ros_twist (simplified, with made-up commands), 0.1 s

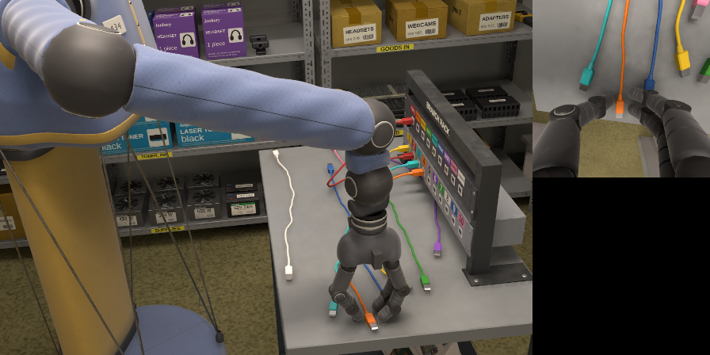R 787 -452 23, 1 -3 -100, 91 42 0, 22, tips 0 -23 176, 15 21 178, -15 22 178. Base. Camera 882 -1335 802, -26 83 -49, 96 25 -7

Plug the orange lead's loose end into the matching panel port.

twist: {linear: {x: -0.011, y: -0.009, z: 0.001}, angular: {x: 0.00, y: 0.00, z: 0.00}}
gripper: {position: 0.022}
thumb: {thumb_x: 0.000, thumb_y: 0.000, thumb_z: 0.000}
index: {index_x: 0.000, index_y: 0.000, index_z: 0.000}
middle: {middle_x: 0.000, middle_y: 0.000, middle_z: 0.000}
cmd_vel: {linear: {x: 0.000, y: 0.000}, angular: {z: 0.00}}
